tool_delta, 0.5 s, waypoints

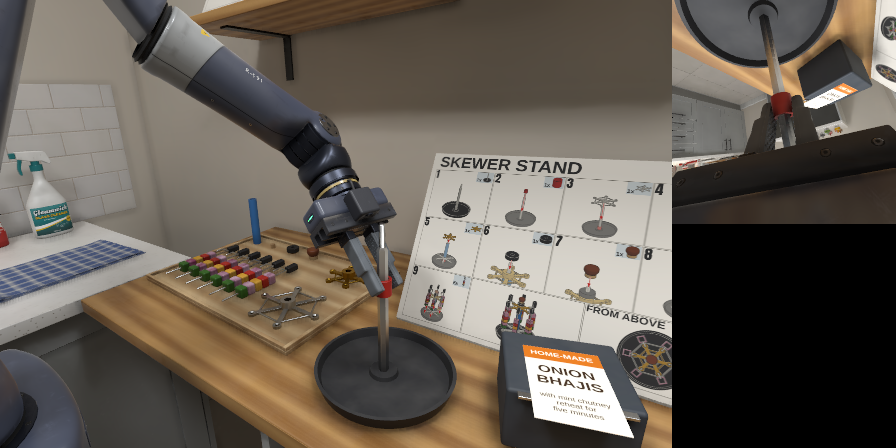R 49 213 432, 39 74 -55, 81 0 58, 20. Base. Camera 1272, -1 30 95, 100 5 0

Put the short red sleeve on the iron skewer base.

R556501560500500500490 B500500500
